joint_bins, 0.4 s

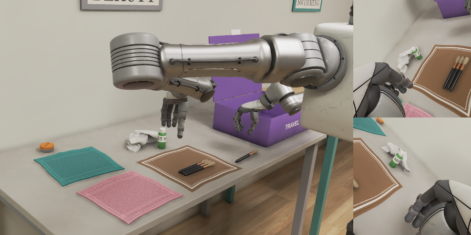R joints 30 63 -68 130 6 -65 70, 521 -227 124, 11 -7 -99, 96 27 9, 26, tips 15 30 134, 25 71 135, 7 71 135, -11 72 132. L joints 56 80 -80 144 36 -54 65, 482 217 233, -5 2 -100, -87 48 5, 104, tips 9 10 133, 25 -112 135, 7 -113 135, -11 -113 131. Torso joints 826. Base. Camera -357 1099 667, 66 -69 -31, -71 -71 7

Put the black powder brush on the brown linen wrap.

117 130 141 132 146 117 148 63 128 128 128 128 128 128 128 128 128 128 128 128 129 128 128 128 129 128 128 255 128 128 128 128 128 128 128 128 128 128 128 128 127 128 128 128
